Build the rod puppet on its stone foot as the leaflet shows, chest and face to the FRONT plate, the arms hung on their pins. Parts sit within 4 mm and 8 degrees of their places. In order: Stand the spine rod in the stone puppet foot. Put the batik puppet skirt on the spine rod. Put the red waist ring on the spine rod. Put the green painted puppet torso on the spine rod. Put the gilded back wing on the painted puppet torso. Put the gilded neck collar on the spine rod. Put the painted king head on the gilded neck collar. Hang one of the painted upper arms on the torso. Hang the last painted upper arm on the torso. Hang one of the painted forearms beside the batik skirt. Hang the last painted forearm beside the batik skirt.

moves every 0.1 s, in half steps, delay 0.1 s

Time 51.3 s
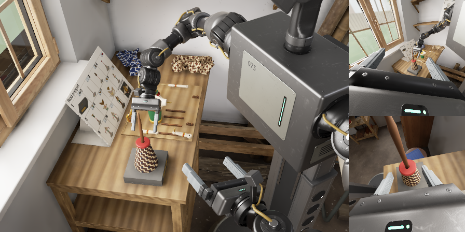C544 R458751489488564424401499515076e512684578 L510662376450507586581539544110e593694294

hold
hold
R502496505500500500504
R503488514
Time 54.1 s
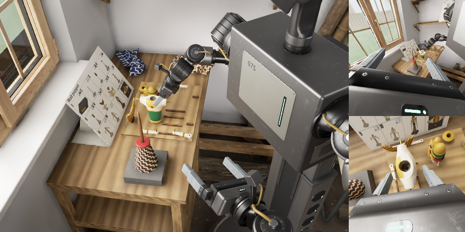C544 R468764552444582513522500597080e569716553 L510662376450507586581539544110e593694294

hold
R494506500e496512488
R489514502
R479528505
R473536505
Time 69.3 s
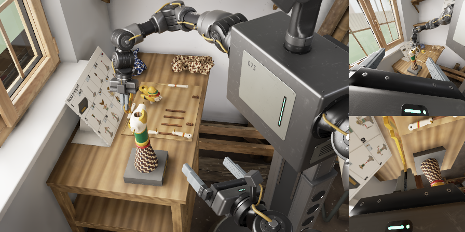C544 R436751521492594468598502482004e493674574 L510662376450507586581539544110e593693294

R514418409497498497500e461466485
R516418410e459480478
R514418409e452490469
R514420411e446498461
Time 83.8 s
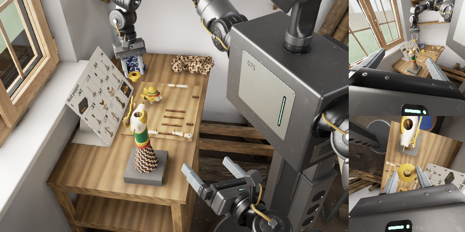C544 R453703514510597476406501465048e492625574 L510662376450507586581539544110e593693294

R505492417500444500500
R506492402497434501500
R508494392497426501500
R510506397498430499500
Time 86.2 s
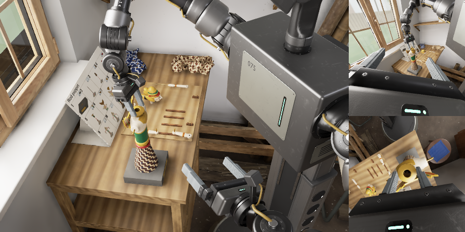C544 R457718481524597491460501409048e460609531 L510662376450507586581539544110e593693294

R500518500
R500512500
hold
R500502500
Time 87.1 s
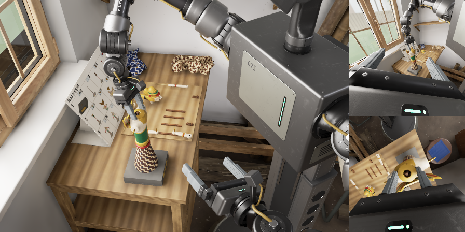C544 R457721481524597491460501408056e459611531 L510662376450507586581539544110e593693294

hold
R499496502
R495478502
R492462504
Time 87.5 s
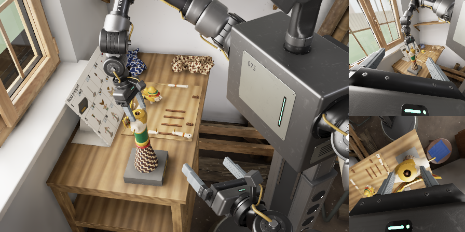C544 R457720481524597491460501408067e459611531 L510662376450507586581539544110e593693294

R488452504
R490454505
R493470502
R497488501
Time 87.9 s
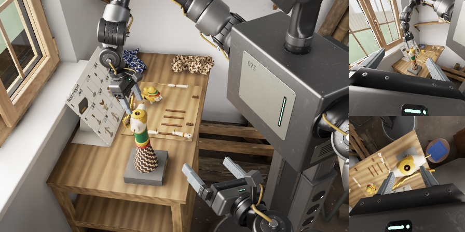C544 R455711482523597491460501408067e463606533 L510662376450507586581539544110e593693294

hold
hold
R500498500500500500513
R500488500502506501500
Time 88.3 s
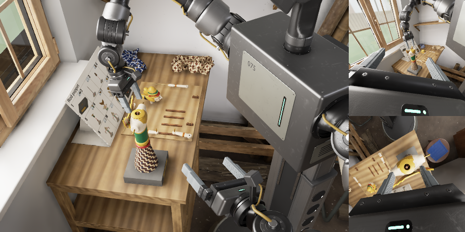C544 R455711482524597491460501408067e463605533 L510662376450507586581539544110e593693294

R500476500502516501500e512496515
R501462509503532499500
R502456522505546498500
R502466546507560498500
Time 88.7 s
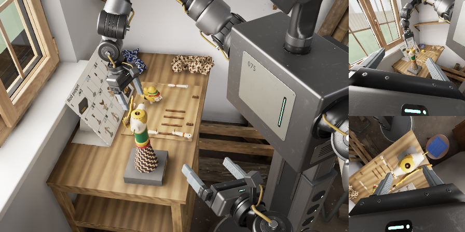C544 R455705483522597489447503415080e466604536 L510662375450507586581539544110e593693294

R501486571507568498500
R503512595507572498500
R503530608509572499500
R504542615509572499500
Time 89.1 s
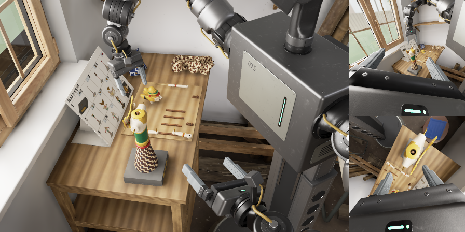C544 R455705500516597484411507454080e478610557 L510662375450507586581539544110e593693294

R504542615509570499500
R505542608509568499500e568570576
R504542604510566497500e562528551
R505548602510566497500e554486527
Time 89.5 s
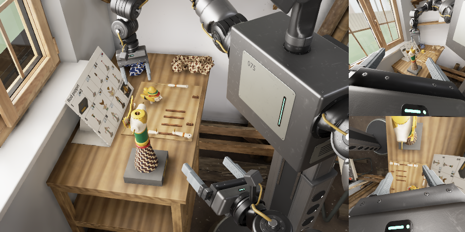C544 R455713522509598482400509500080e491624573 L510662376450507586581539544110e593693294

R505556602509568499500e547478517
R504566599511572500500
R503576595509572499500
R502584592509570499500
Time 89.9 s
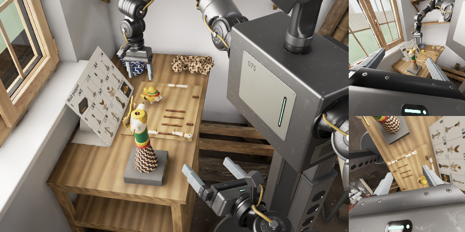C544 R456724538504599485409510541080e498621575 L511662375450507586581539544110e593693294

R503588591509570499500
R502586586509572499500
R504586587509572499500
R504586587509572499500
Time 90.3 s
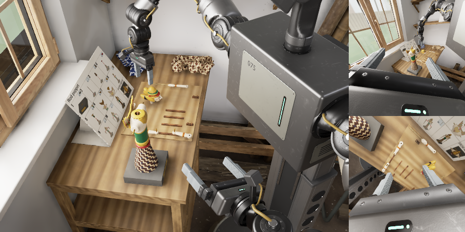C544 R456741556499599489439508579080e499626578 L510662376450507586581539544110e593693294

R503588589511570500500
R504588587508570501500
R503588584508570501500
R504588576509564499500
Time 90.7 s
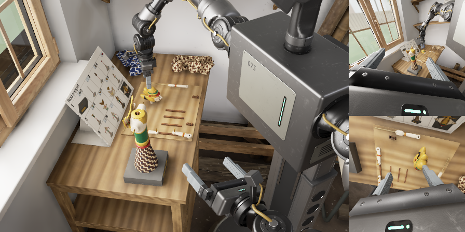C544 R457758573496600496483503599080e497636579 L510662376450507586581539544110e593693294

R502586563507552498500
R501576543504534500500
R499566525504520501500
R498550510504510501500
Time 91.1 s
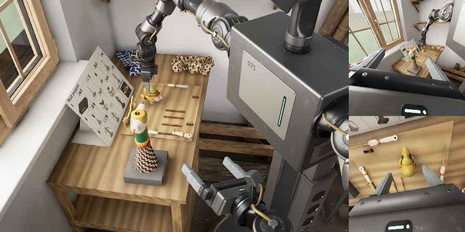C544 R457774585497600501515499599080e493650578 L510662376450507586581539544110e593693294

R499534502
R500516500
hold
hold
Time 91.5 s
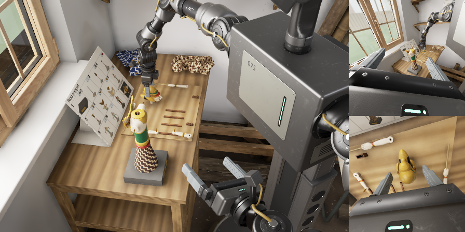C544 R457781586497600503518498598080e492658577 L510662376450507586581539544110e593693294

R501508498
R500518500
R498536499
R498544499500498500500
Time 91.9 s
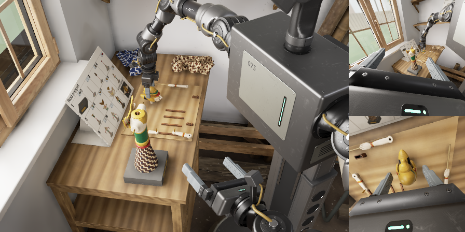C544 R457783586497600503518498598080e492659577 L510662376450507586581539544110e593693294

R498542499
R500528500
R500514500
R500504500
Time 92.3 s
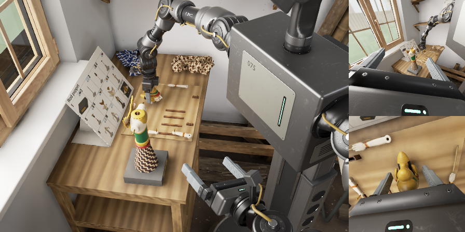C544 R456790586497600502517498598080e491667575 L510662376450507586581539544110e593693294

hold
R501500498500500500460
R500500500500500500460
R500500500500500500460
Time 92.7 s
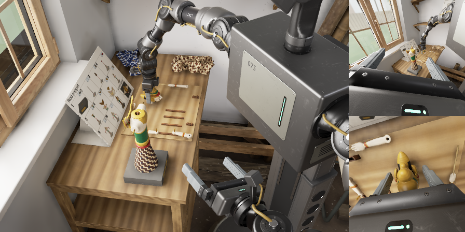C544 R456790586497600502517498598080e491667575 L510662376450507586581539544110e593693294

hold
R500500500500500500460
R500500500500500500490
R500500500500500500490
R500500500500500500490
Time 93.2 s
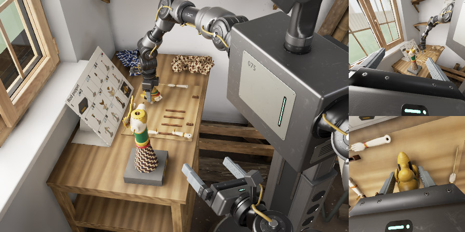C544 R456790586497600502517498598060e491667575 L510662376450507586581539544110e593693294

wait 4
R500492500
R500480500
R500460500
R501442498
R499426491
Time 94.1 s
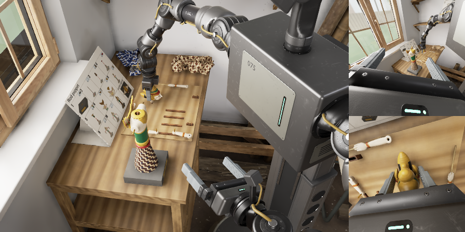C544 R456786586496600503517498598060e492661576 L510662376450507586581539544110e593693294

R501414481
R500408466
R500404453
R499404440499498497500
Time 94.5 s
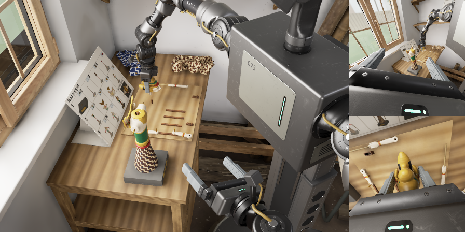C544 R456771582496600503517498598060e494649578 L510662376450507586581539544110e593693294

R499400434
R499400429e523438502
R499400429e525448503
R499400429
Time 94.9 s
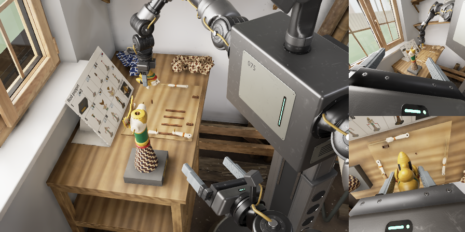C544 R456752570497600503517498599060e497635579 L510662376450507586581539544110e593693294

R499400429
R499404429497500497500
R499402429
R499402429
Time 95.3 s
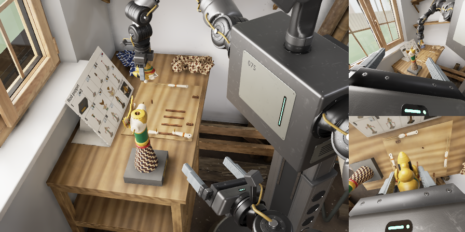C544 R456730554497600502516498599060e502625578 L510662376450507586581539544110e593693294

R499400427e496468488
R499404427e487454478
R498410425499500497500e477434464
R498424414497498497500e469440458
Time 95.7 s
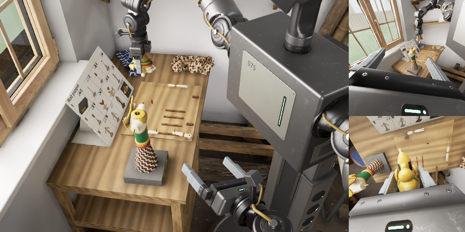C544 R456710541497600502516498599060e500615574 L510662376450507586581539544110e593693294

R498442403e457450454
R495464392e443458447
R496478383
R497488377
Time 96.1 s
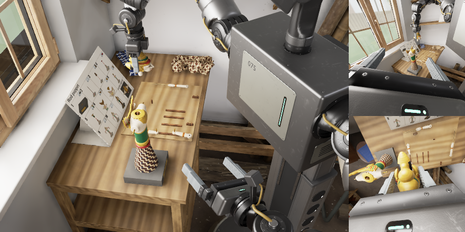C544 R456700525498600502515498599060e493608567 L510662376450507586581539544110e593693294

R497490375
R496492373496500499500e433458400
R498494378e438468402
R499506393
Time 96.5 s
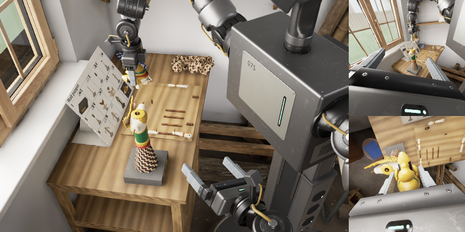C544 R456698501499600502515498599060e479597548 L510662376450507586581539544110e593693294

R500518415496500499500
R498534442
R497540467
R498536489
